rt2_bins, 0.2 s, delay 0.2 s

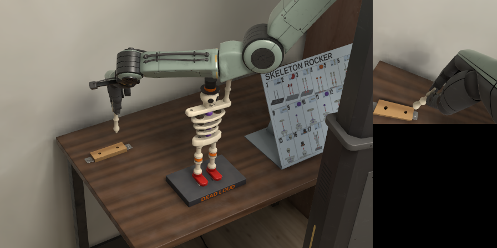R 426 519 170, 7 -1 -100, 100 -1 7, 0, tips 20 46 149, 22 68 150, 8 53 77, -13 49 70. Base. Camera -1049 777 1216, 76 -25 -60, -28 -96 3

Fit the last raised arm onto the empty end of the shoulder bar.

0 114 116 155 128 129 130 255 128 128 128 128 128 128 128 128 128 128 129 128 128 128 128
